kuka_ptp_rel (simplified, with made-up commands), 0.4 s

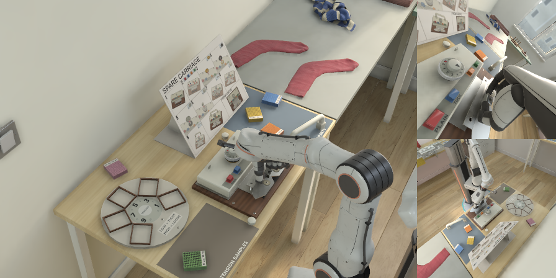R joints 42 -3 126 -64 66 76, 294 -384 45, -10 2 -99, -35 -94 2, 9, tips 25 46 154, 25 88 156, 9 64 89, -15 60 80, -31 59 72. Torso joints 331. Base. Camera 277 847 1391, 12 -71 -70, -98 -19 1

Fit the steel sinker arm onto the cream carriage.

PTP_REL {A1 -0.65, A2 1.27, A3 0.09, A4 -0.92, A5 0.51, A6 1.53}
GRIP(0.0)
